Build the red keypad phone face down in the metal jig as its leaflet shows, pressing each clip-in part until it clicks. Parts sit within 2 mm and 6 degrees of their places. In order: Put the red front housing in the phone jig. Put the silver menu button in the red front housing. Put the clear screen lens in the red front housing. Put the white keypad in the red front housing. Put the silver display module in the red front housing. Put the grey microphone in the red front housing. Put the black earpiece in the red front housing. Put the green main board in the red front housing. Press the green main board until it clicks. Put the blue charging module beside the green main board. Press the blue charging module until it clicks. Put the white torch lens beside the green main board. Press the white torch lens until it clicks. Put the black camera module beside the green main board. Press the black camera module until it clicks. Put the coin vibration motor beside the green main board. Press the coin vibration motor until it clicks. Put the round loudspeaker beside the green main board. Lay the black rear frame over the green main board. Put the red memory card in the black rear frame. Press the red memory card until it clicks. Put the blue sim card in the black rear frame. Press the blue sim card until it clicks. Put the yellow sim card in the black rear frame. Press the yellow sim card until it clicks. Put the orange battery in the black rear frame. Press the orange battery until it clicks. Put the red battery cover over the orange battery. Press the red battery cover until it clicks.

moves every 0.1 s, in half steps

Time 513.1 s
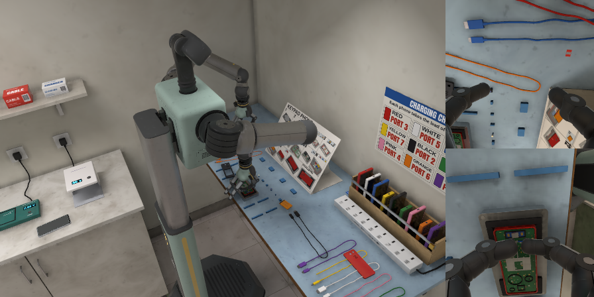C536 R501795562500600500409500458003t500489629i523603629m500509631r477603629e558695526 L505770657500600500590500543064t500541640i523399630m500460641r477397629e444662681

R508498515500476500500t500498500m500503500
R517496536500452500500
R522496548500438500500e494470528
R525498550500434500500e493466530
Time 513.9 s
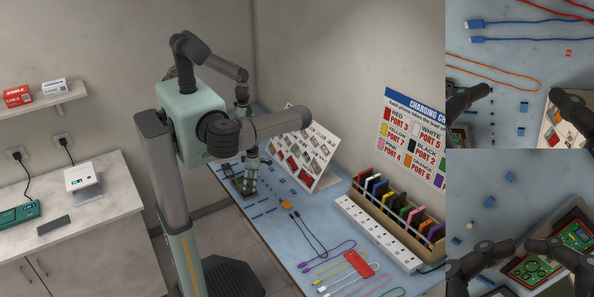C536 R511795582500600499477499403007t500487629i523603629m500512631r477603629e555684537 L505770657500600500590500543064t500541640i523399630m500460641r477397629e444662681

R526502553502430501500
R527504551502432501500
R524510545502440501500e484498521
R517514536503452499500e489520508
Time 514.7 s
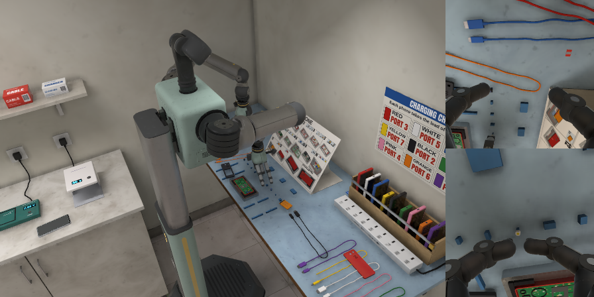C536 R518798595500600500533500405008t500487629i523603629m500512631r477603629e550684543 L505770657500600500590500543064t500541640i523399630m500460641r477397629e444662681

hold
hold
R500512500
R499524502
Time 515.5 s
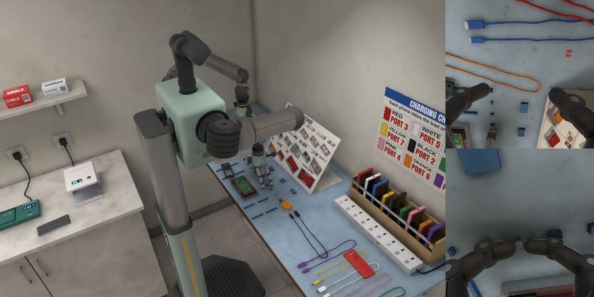C536 R518803596500600500533500406008t500487629i523603629m500512631r477603629e549689543 L505770657500600500590500543064t500541640i523399630m500460641r477397629e444662681

hold
hold
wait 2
Rt500504500m500496500
Rt500506500m500495500
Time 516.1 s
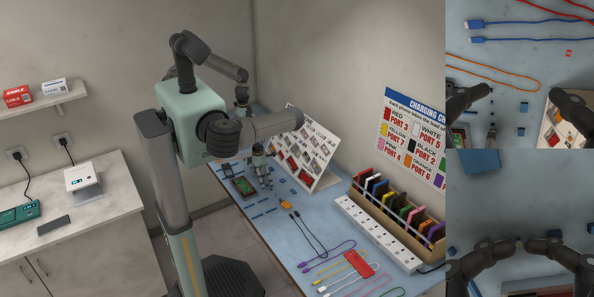C536 R518803596500600500533500405007t500487629i523603629m500511631r477603629e549689543 L505770657500600500590500543064t500541640i523399630m500460641r477397629e444662681

Rm500495500
Rt500505500m500495500
Rt500500499i500499501m500497498r500499501
R499500497t500502497i500496504m500494496r500494505
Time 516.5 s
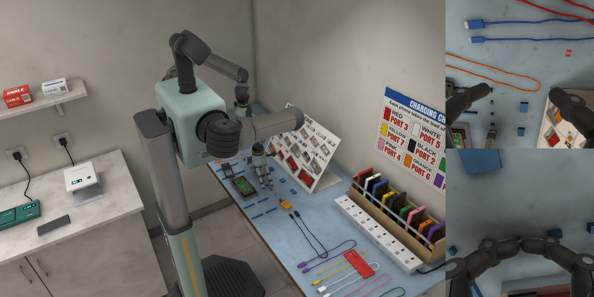C536 R518803596500600500533500405000t500491630i523602629m500509632r477603629e549689543 L505770657500600500590500543064t500541640i523399630m500460641r477397629e444662681

Ri500494505
Rt500504498i500494505m500494497r500494505
Rt500504498i500494505r500494505
Ri500494505r500494505
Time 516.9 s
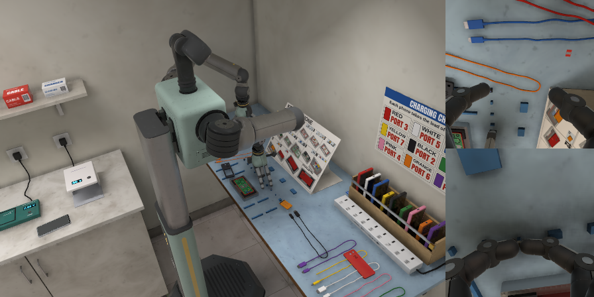C536 R518803596500600500533500405000t500490629i523596634m500508631r477596635e549689543 L505770657500600500590500543064t500541640i523399630m500460641r477397629e444662681

R499496497i500493505r500493505
R499490497i500496503r500496503
R499480497
R499472497i500498501r500499501
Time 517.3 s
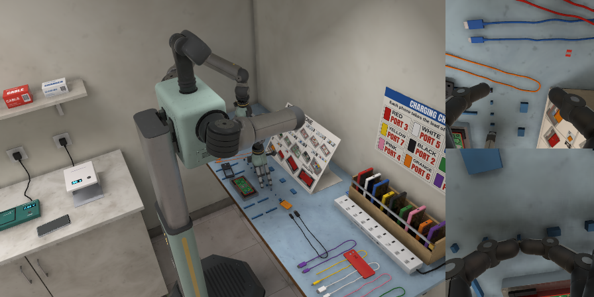C536 R518801596500600500533500405000t500490629i523591638m500508631r477591639e550688543 L505770657500600500590500543064t500541640i523399630m500460641r477397629e444662681

R499474497i500499500r500500499
hold
Ri500497501
Ri500495503
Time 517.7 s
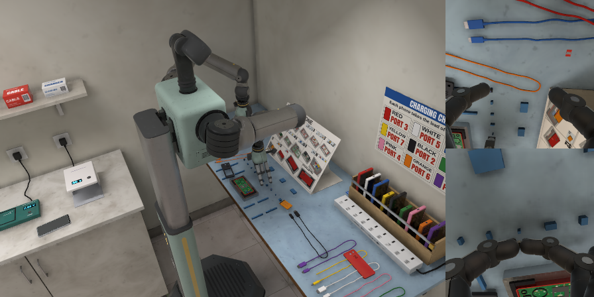C536 R518798596500600500533500405000t500490629i523589639m500508631r477587641e550686543 L505770657500600500590500543064t500541640i523399630m500460641r477397629e444662681

Ri500494504
hold
hold
R489476494500514500500
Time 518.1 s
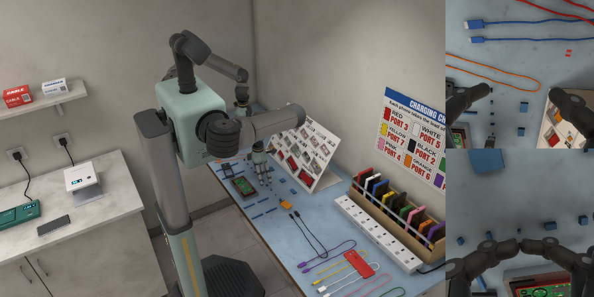C536 R518798596500600500533500405000t500490629i523584643m500508631r477586642e550686543 L505770657500600500590500543064t500541640i523399630m500460641r477397629e444662681

R476454489500532500500i500501499
R465458486500554500500
R453474482498570499500
R448488479498576499500i500499500
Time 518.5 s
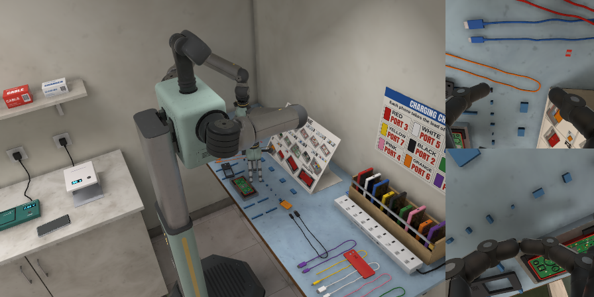C536 R511790593500600500495500400000t500490629i523584642m500508631r477586642e551686541 L505770657500600500590500543064t500541640i523399630m500460641r477397629e444662681

R447498481500578500500e487516511
R448508479500578500500e484508517
R451516478498574499500
R456530481498564499500
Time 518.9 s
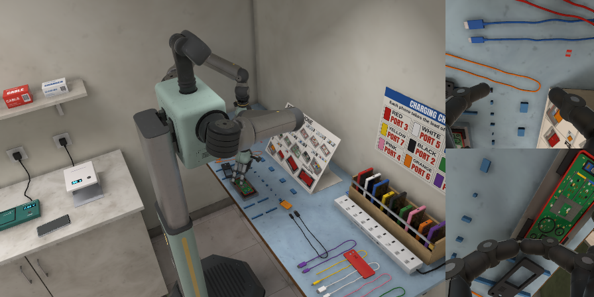C536 R501791590500600500446500416000t500490629i523583643m500508631r477586642e548691543 L504770657500600500590500543064t500541640i523399630m500460641r477397629e444662681

R466536487500548500500
R481524492500526500500
R494508494500510500500
hold
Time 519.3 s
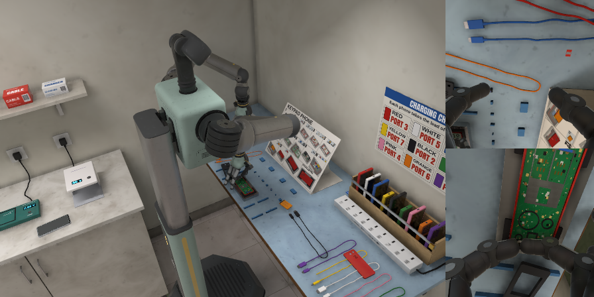C536 R495797588500600500424500435000t500490629i523583643m500508631r477586642e545697544 L505770657500600500590500543064t500541640i523399630m500460641r477397629e444662681

hold
hold
R499504497
R501510498
R501510498
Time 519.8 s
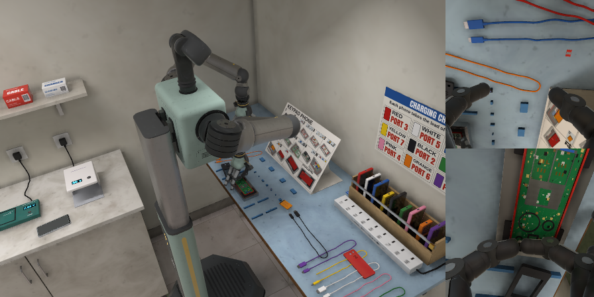C536 R495799588500600500424500436000t500490629i523583643m500508631r477586642e545698543 L505770657500600500590500543064t500541640i523399630m500460641r477397629e444662681

R499508497
hold
hold
hold
Rt500502499m500497499r500503498
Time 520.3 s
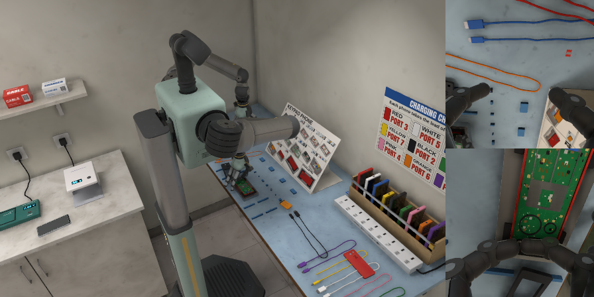C536 R495800588500600500424500435000t500490629i523583643m500508631r477586642e545698543 L505770657500600500590500543064t500541640i523399630m500460641r477397629e444662681

Rt500500499m500499500r500501500
Rt500499500m500501500
hold
Rt500498500m500502500
Rt500497500i500502499m500503500r500502499
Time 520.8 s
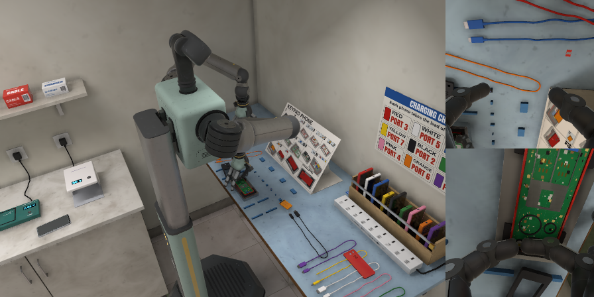C536 R495800588500600500424500435002t500489629i523583643m500509631r477586642e545698543 L505770657500600500590500543064t500541640i523399630m500460641r477397629e444662681

Rt500496500i500511494m500504500r500509494
Rt500497500i500515491r500509493
Ri500514490r500506495
Ri500509493r500504497
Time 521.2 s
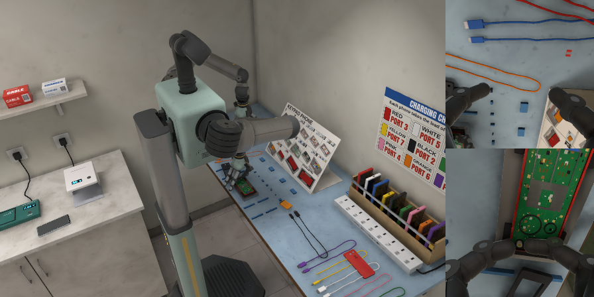C536 R495800588500600500424500435008t500486629i523594636m500512631r477593637e545698543 L505770657500600500590500543064t500541640i523399630m500460641r477397629e444662681

R499494497t500502499i500506495m500498499r500510492
R497488496t500504498i500504496m500494497r500509492
R496482495t500501500i500505496m500499500r500508493
R493478492t500503498i500501499m500495497r500503498
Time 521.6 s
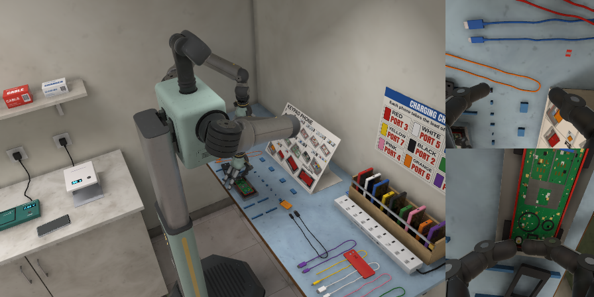C536 R495798588500600500424500436004t500488628i523600631m500510630r477599632e546697543 L505770657500600500590500543064t500541640i523399630m500460641r477397629e444662681

R493482492t500500501i500502498m500500501r500503498
Rt500501499i500500499m500498499r500500499
R499496497t500503499i500496504m500494498r500497502
Rt500500501i500501499m500501501r500501499
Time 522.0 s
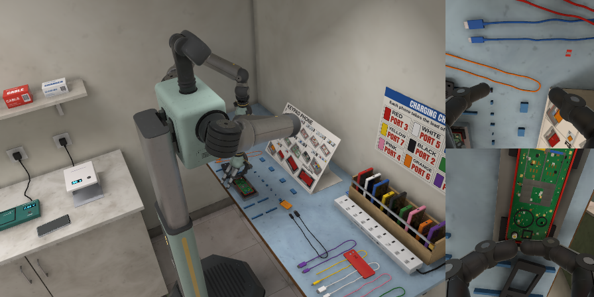C536 R494795587500600500424500436002t500489628i523601630m500508629r477601630e546696543 L505770657500600500590500543064t500541640i523399630m500460641r477397629e444662681

hold
hold
R498510499
R498518499i500502498
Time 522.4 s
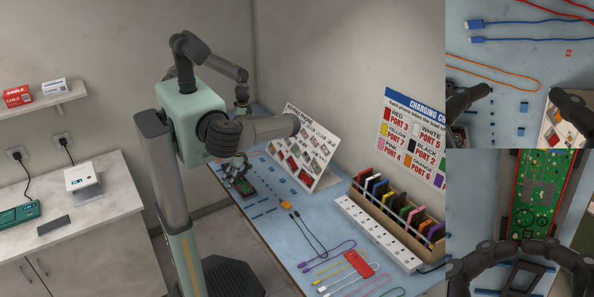C536 R494796587500600500424500435002t500489629i523599633m500509630r477603629e546697544 L505770657500600500590500543064t500541640i523399630m500460641r477397629e444662681

R499516497
R499512497
R499510497i500502498
R497508496
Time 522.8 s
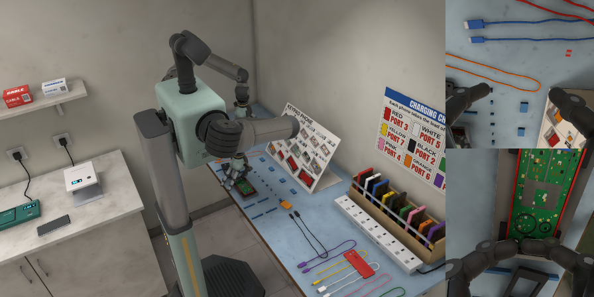C536 R494799587500600500424500436002t500489628i523597634m500509630r477603629e545699543 L505770657500600500590500543064t500541640i523399630m500460641r477397629e444662681

hold
Ri500503498
hold
Ri500504497
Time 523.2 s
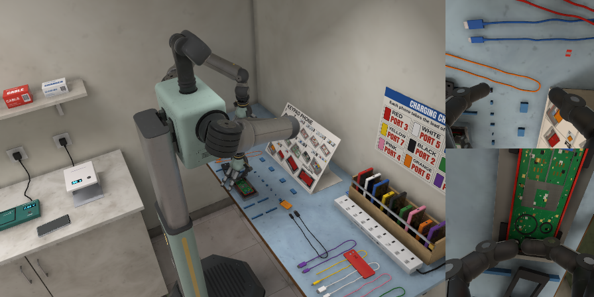C536 R494800587500600500424500436002t500489628i523598633m500509630r477603629e545699543 L505770657500600500590500543064t500541640i523399630m500460641r477397629e444662681

Rt500499502i500505496
R497504496
Rt500499503
hold
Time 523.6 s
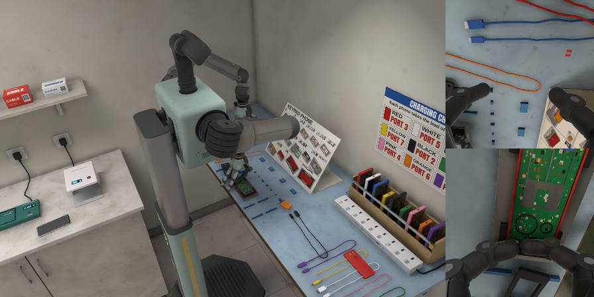C536 R494800587500600500424500436002t500489627i523602630m500509630r477603629e545699543 L505770657500600500590500543064t500541640i523399630m500460641r477397629e444662681

hold
R497494496
R497486496t500498504
R497478496
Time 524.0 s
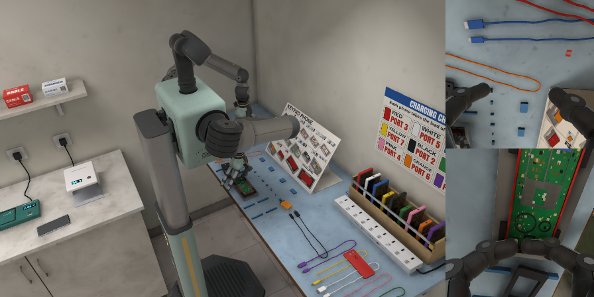C536 R494798587500600500424500435003t500488630i523603629m500509630r477603629e545698543 L505770657500600500590500543064t500541640i523399630m500460641r477397629e444662681

R499476497t500500499
R500486496t500501498
R499494497
hold
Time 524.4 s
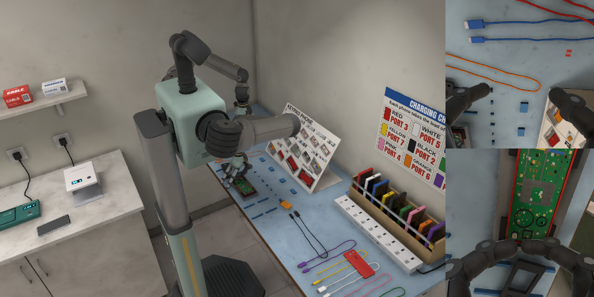C536 R494795587500600500424500435003t500489629i523603629m500509630r477603629e546697544 L505770657500600500590500543064t500541640i523399630m500460641r477397629e444662681

hold
hold
R517494482 L496512482500528500500t500497495m500504495e507518499
R536490463e535468473 L494526465500556500500t500493490m500507490e513526498
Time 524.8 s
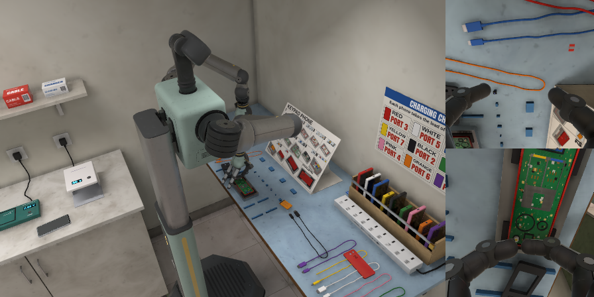C536 R496795585500600500424500436003t500489629i523603629m500509630r477603629e547696542 L504772655500600500596500529060t500540638i523399630m500462639r477397629e445664681

R556486446e549450460 L492534455500568500500t500490490m500510490
R570484433e558454438 L493536453500572500500t500491493m500510494
R576482425 L492536455500572500500m500510497e524526497
R582480424 L491538454500576500500t500496498m500510499
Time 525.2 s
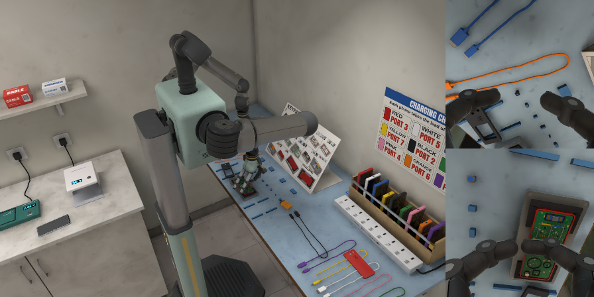C536 R512791570500600500424500435003t500489629i523603629m500509630r477603629e559687529 L503780645500600500597500475038t500530629i523399630m500474631r477397629e450668680

R580482423 L491540454500576500500t500497500m500511500
R579482424e542480388 L490540456500574500500t500497501m500511500
R580484423500500500500e533480384 L490544456500574500500t500496501m500505500e535526489
R580488423e525474391 L491544457500572500500t500494501m500505500e526538489
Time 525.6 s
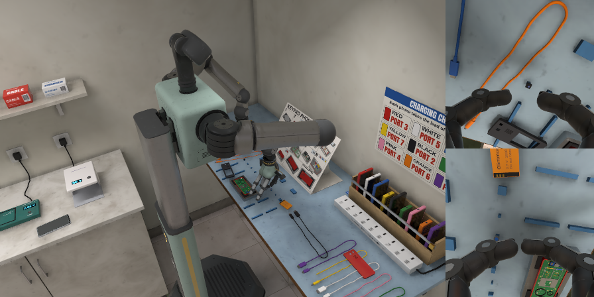C536 R530788554500600500424500435003t500489629i523603629m500509630r477603629e569681505 L501790636499600500568500426024t500526629i523399630m500484631r477397629e457673678

R577490428e515472395 L493544462500562500500t500491500m500503500e521546491
R574490430e508474400 L494540469500548500500t500489500
R560498444e502484420 L495524484501528498500t500496498i500500499m500507496r500502502
R540506460e499496447 L498506495501508498500t500501500i500499499m500501500r500500501
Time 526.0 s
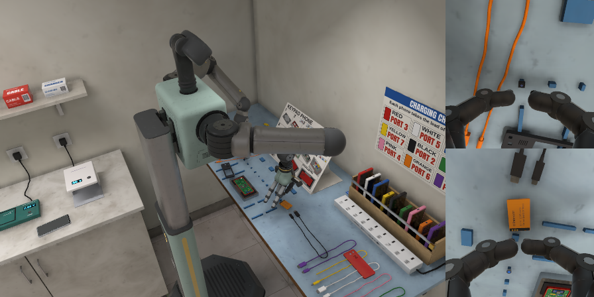C536 R545787540500600500424500435003t500489629i523603629m500509630r477603629e571676484 L500797631500600500543500409011t500518628i523400631m500489629r477398630e461680676

R520506479e499498477 Lt500499500
Lt500496501i500497497
Lt500496498i500498498m500504498
Lt500491495i500501500m500513492r500502502
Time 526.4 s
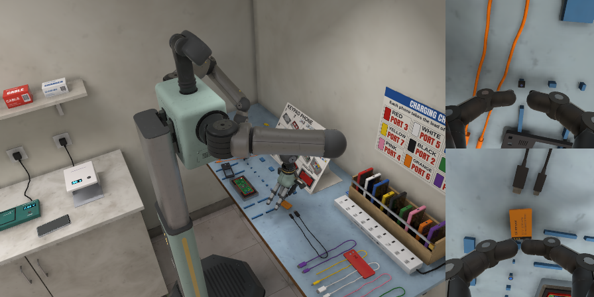C536 R547787539500600500424500435003t500489629i523603629m500509630r477603629e570676480 L500797631500600500543500410008t500516628i523401632m500490629r477399631e461681676

R498498499 L496500498t500498500i500497497m500499500r500498498
L491506486i500497498r500498498
L484514475500502500500i500494495
L484518475i500496496
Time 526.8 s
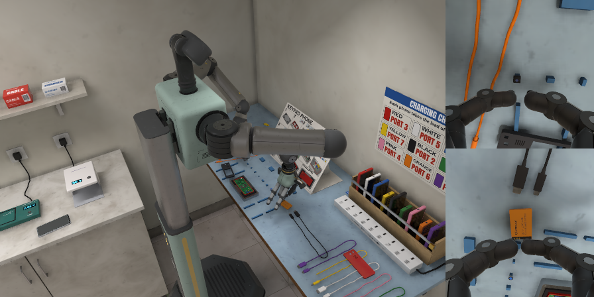C536 R547787538500600500424500435003t500489629i523603629m500509630r477603629e570676481 L498800628500600500542500409008t500514629i523399631m500489630r477399631e462682676

L489516483i500497497m500498501r500497497
L493516492
L496518498
L498518499
